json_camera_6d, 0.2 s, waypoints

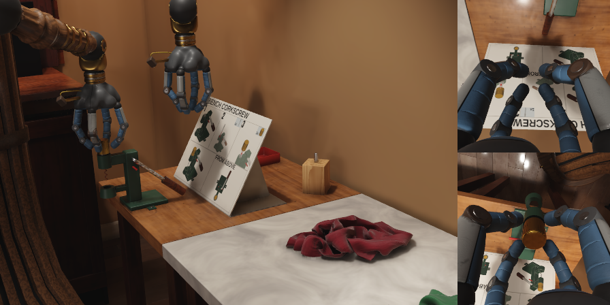R -370 -28 1833, 5 95 29, 10 -30 95, 50, tips 0 -35 179, 35 0 179, 0 34 178, -35 0 179. L -115 -135 1843, 5 96 29, -96 -3 26, 29, tips 0 25 179, 24 0 179, 0 -24 179, -24 0 179. Base. Camera 699, -5 -96 -29
{"right": {"position": [-0.370, -0.028, 1.833], "rotation": [-0.994, 0.015, 0.109, 0.100, -0.297, 0.950], "gripper": 0.050, "thumb": [0.000, -0.035, 0.179], "index": [0.035, 0.000, 0.179], "middle": [0.000, 0.034, 0.178], "ring": [-0.035, 0.000, 0.179]}, "left": {"position": [-0.115, -0.135, 1.843], "rotation": [-0.261, 0.293, -0.920, -0.964, -0.034, 0.263], "gripper": 0.029, "thumb": [0.000, 0.025, 0.179], "index": [0.024, 0.000, 0.179], "middle": [0.000, -0.024, 0.179], "ring": [-0.024, 0.000, 0.179]}, "base": [0.000, 0.000, 0.000]}

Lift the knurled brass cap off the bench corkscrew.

{"right": {"position": [-0.370, -0.029, 1.833], "rotation": [-0.836, -0.124, 0.535, 0.547, -0.270, 0.792], "gripper": 0.050, "thumb": [0.000, -0.035, 0.179], "index": [0.035, 0.000, 0.179], "middle": [0.000, 0.035, 0.178], "ring": [-0.035, 0.000, 0.179]}, "left": {"position": [-0.115, -0.135, 1.843], "rotation": [-0.261, 0.293, -0.920, -0.964, -0.035, 0.263], "gripper": 0.029, "thumb": [0.000, 0.025, 0.179], "index": [0.024, 0.000, 0.179], "middle": [0.000, -0.024, 0.179], "ring": [-0.024, 0.000, 0.179]}, "base": [0.000, 0.000, 0.000]}
